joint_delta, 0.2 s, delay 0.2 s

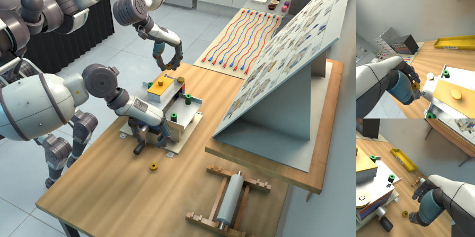R joints 126 57 -82 113 69 -69 43, 766 -194 935, 1 0 -100, 96 29 1, 41, tips 21 27 153, 34 89 154, 9 89 154. L joints 152 35 -103 118 83 -108 130, 668 107 1001, 0 1 -100, -60 -80 0, 15, tips 21 -40 152, 34 -77 155, 8 -75 154. Torso joints 284. Base. Camera 1121 -715 1607, -32 65 -68, 89 45 1

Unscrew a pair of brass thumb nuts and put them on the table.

R531463497545438365733501t499501500i500500500m500500500 L492577485562411595341485t504474491i497516494m500510496 B500500500
